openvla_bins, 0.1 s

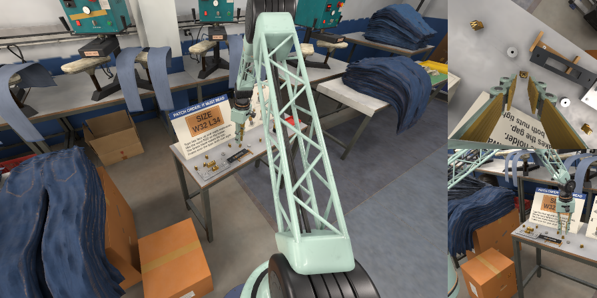R 101 -66 1215, 0 73 68, -49 59 -64, 27. Camera 1660, 0 -73 -68

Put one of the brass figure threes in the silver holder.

128 132 131 128 128 128 39
